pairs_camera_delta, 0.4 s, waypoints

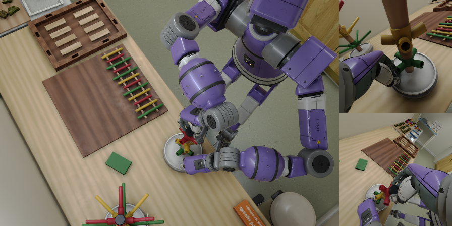R 69 59 1073, 3 54 84, -65 -62 43, 28, tips 13 24 125, 24 66 125, 6 67 126, -10 43 56. L 82 191 1259, -8 15 99, 97 -20 11, 7, tips 15 -36 124, 24 -58 125, 6 -58 125, -10 -41 66. Base. Camera 1266, 6 -40 -92

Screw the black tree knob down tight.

R: position x=-2 y=+3 z=-1 rotation rx=+1.9 ry=-14.3 rz=-33.3 grip=+9 thumb thumb_x=+1 thumb_y=-4 thumb_z=+0 index index_x=+0 index_y=+4 index_z=+0 middle middle_x=+0 middle_y=+6 middle_z=-1 ring ring_x=+0 ring_y=-1 ring_z=+3 | L: position x=+3 y=+4 z=+12 rotation rx=+0.6 ry=+1.1 rz=-0.5 grip=+7 thumb thumb_x=+0 thumb_y=+1 thumb_z=+0 index index_x=+0 index_y=+0 index_z=+0 middle middle_x=+0 middle_y=-13 middle_z=+6 ring ring_x=+0 ring_y=+0 ring_z=+0 | base forward=+0 left=+0 turn_left=+0.0
